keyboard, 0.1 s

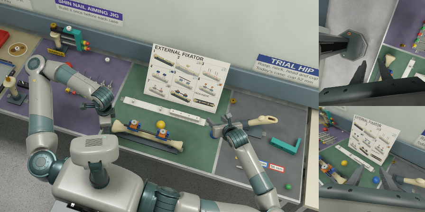R 350 1404 871, -16 64 75, 98 1 20, 58. L -160 1403 794, -1 100 -1, -17 0 98, 42. Base. Camera 1635, 5 83 55, 100 -6 0

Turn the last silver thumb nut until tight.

-
